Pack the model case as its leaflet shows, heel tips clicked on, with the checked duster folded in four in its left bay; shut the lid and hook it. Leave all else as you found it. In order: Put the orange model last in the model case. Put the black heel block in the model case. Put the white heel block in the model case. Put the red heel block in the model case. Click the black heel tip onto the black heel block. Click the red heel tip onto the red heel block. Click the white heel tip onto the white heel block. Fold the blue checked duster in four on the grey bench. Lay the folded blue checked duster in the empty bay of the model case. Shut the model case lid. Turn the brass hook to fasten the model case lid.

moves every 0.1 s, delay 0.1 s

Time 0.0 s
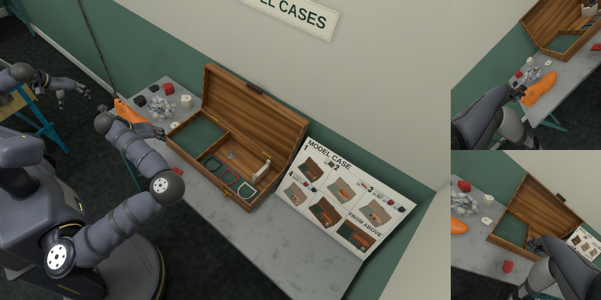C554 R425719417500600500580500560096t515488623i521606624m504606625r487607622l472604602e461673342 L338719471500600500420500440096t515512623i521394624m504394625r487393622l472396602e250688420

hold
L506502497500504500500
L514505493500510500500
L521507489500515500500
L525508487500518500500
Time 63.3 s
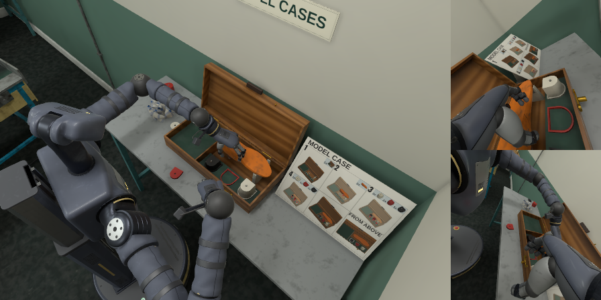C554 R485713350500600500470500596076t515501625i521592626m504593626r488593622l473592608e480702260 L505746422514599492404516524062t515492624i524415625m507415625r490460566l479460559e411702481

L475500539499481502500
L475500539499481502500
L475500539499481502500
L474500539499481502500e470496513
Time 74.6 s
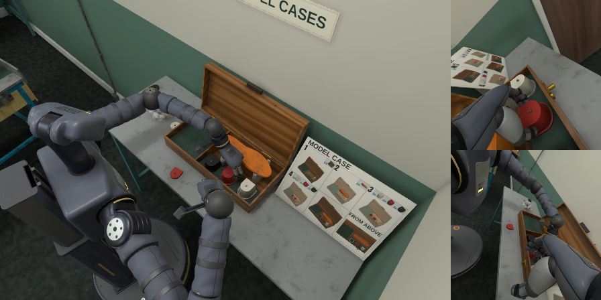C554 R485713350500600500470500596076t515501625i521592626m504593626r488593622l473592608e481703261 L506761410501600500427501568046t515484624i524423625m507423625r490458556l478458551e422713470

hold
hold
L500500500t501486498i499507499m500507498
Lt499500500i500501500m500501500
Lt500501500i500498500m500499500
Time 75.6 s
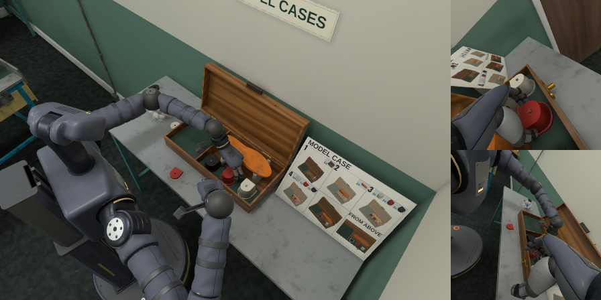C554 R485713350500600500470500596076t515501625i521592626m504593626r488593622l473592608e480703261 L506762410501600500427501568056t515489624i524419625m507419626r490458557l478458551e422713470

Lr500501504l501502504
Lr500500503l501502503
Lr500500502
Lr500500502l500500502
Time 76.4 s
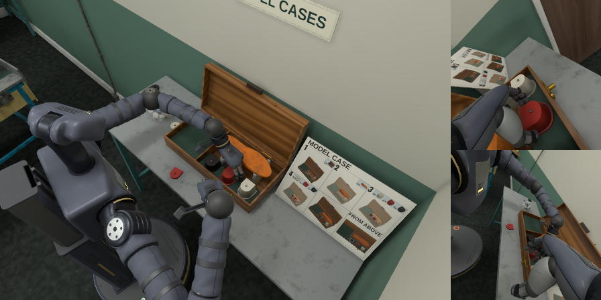C554 R485713350500600500470500596076t515501625i521592626m504593626r488593622l473592608e480703261 L506759410501600500427501568059t514491624i524416625m507416626r490460565l479461558e422713470

L488464517500490501500
L482473526500485500500
L478487531500483500500e472482525
L477497533500482501500e470487524
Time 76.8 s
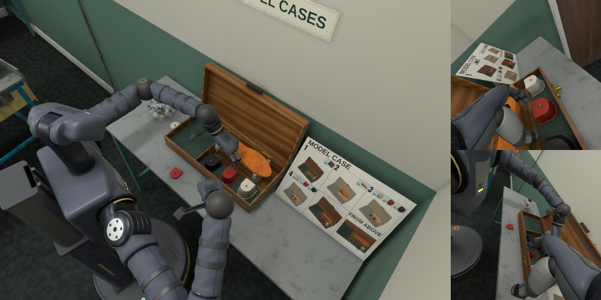C554 R485713350500600500470500596076t515501625i521592626m504593626r488593622l473592608e480703261 L500746418501600499416501555059t515491624i524416625m507416626r490460565l478461559e416705476

L478499533500481501500
L478500532500481500500
L477500532500482500500
L477500532500482501500
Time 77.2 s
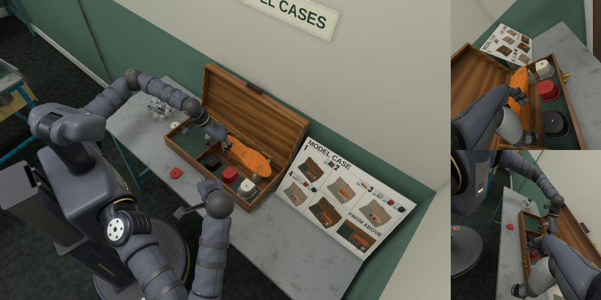C554 R485713350500600500470500596076t515501625i521592626m504593626r488593622l473592608e481703261 L491746432501600499405501530059t515491624i524416625m507416626r490460566l478461559e403701486

L478500532500482501500
L478500532501481501500
L478500532501481500500e473495510
L477500532500482500500e472495509
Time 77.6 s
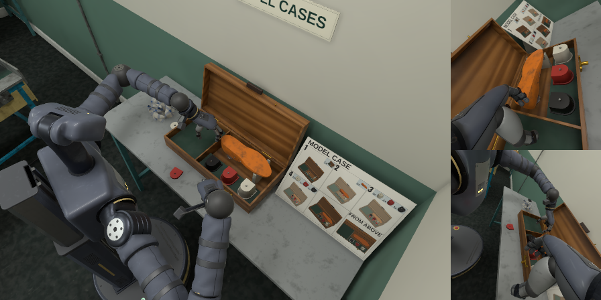C554 R485713350500600500470500596076t515501625i521592626m504593626r488593622l473592608e481703261 L481746446500600500400500502059t515491624i524416625m507416626r490460566l478461559e391700492

L477500532500482501500
L477501532500482501500
L478500533500482500500
L478500533500481500500
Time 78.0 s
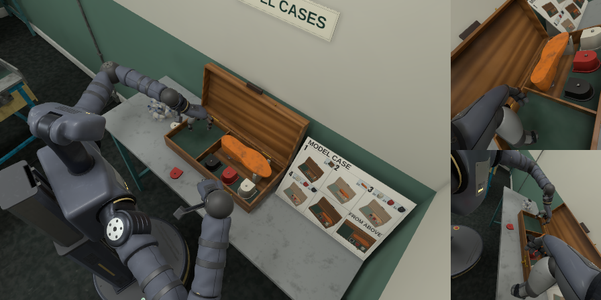C554 R485713350500600500470500596076t515501625i521592626m504593626r488593622l473592608e480703261 L471746460501600499403500475059t515491624i524416625m507416626r490460566l478461559e378699496

L478500532500481501500
L478500532500482501500e478497502
L478500532500482501500
L478500532501482500500
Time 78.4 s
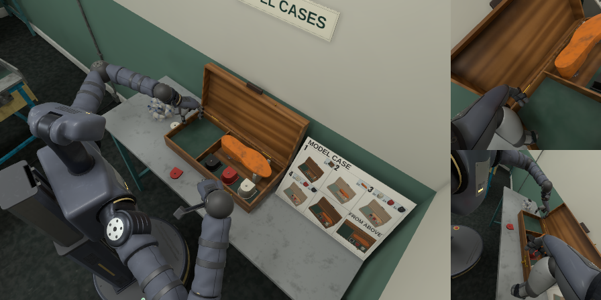C554 R485713350500600500470500596076t515501625i521592626m504593626r488593622l473592608e481703261 L461746474500600499414500449059t515491624i524416625m507416626r490460566l478461559e367699497

L477500532501482500500
L477500532500481501500
L478500532500481501500
L483500524500486500500
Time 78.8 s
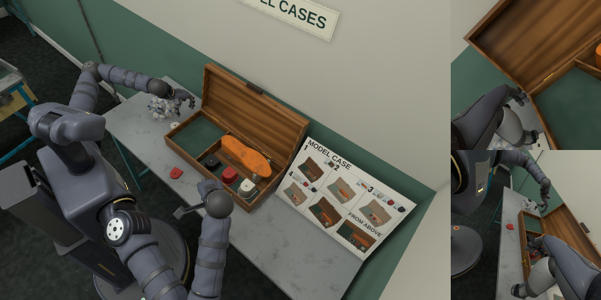C554 R485713350500600500470500596076t515501625i521592626m504593626r488593622l473592608e481703261 L451746488500600499431500427059t515491624i524416625m507416626r490460566l478461559e358700497

L491500512500493500500
hold
hold
hold
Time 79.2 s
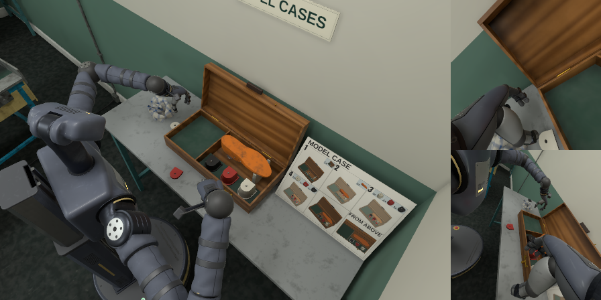C554 R485713350500600500470500596076t515501625i521592626m504593626r488593622l473592608e481703261 L448746493500600499439500421059t515491624i524416625m507416626r490460566l478461559e354701497

hold
L491500513500493500500e494496499
L482500527500485500500
L477499533500481500500
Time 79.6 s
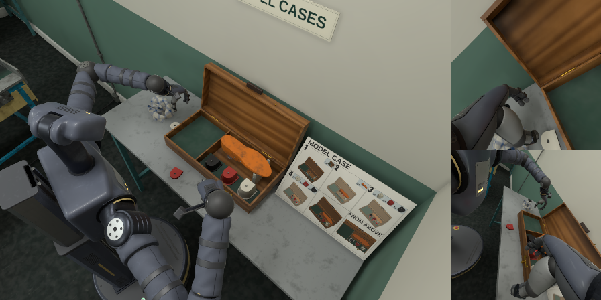C554 R485713350500600500470500596076t515501625i521592626m504593626r488593622l473592608e481703261 L445746496500600500444500417059t515491624i524416625m507416626r490460566l478461559e353700497

L477500533500481500500
L478500532500482500500
L478500532500482501500
L477500532501481501500
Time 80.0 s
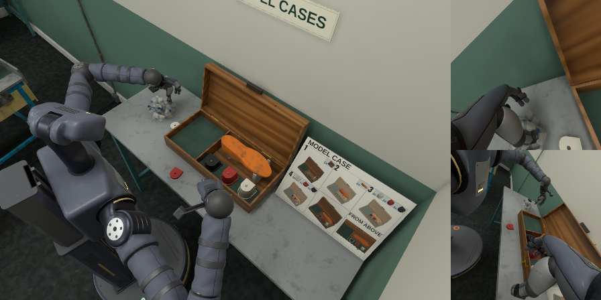C554 R485713350500600500470500596076t515501625i521592626m504593626r488593622l473592608e481703261 L436746510501600499469500405059t515491624i524416625m507416626r490460566l478461559e347701496

L477500532501481500500
L478500532500482500500e493497498
L478500532500482500500
L478499532500481501500
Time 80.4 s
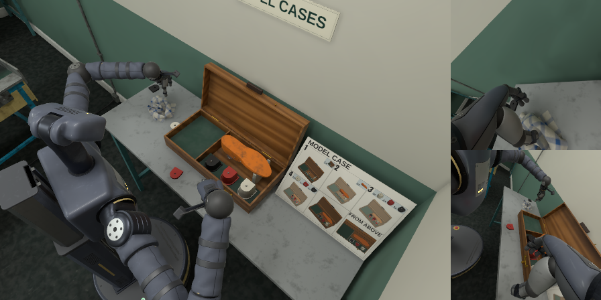C554 R485713350500600500470500596076t515501625i521592626m504593626r488593622l473592608e481703261 L426746524501600500497500400059t515491624i524416625m507416626r490460566l478461559e344701496

L478500532500481501500
L478501532500482500500
L477500533501482500500
L477499533501481500500
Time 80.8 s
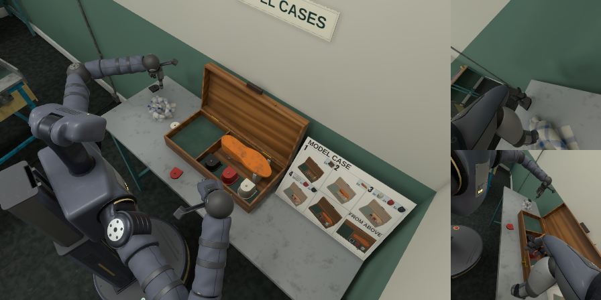C554 R485713350500600500470500596076t515501625i521592626m504593626r488593622l473592608e481703261 L416746538500600499524499403059t515491624i524416625m507416626r490460566l478461559e343701495

L478500532500481500500
L478501531500482501500e508498502
L479503531501482501500e510496502
L479512531501482500500
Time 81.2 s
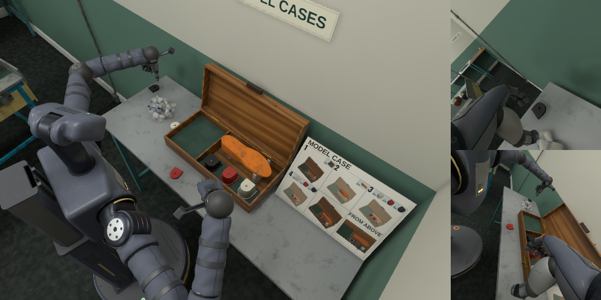C554 R485713350500600500470500596076t515501625i521592626m504593626r488593622l473592608e481703261 L406746552500600499550499414059t515491624i524416625m507416626r490460566l478461559e345701496

L480524528500484500500
L488537518500490500500
L495544508
L499542502501499500500
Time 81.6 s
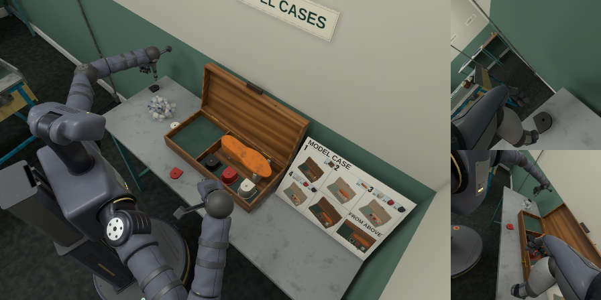C554 R485713350500600500470500596076t515501625i521592626m504593626r488593622l473592608e480702260 L399758562500600499566499425059t515491624i524416625m507416626r490460566l478461559e349703497

L499533500
L500518499
hold
L500500499
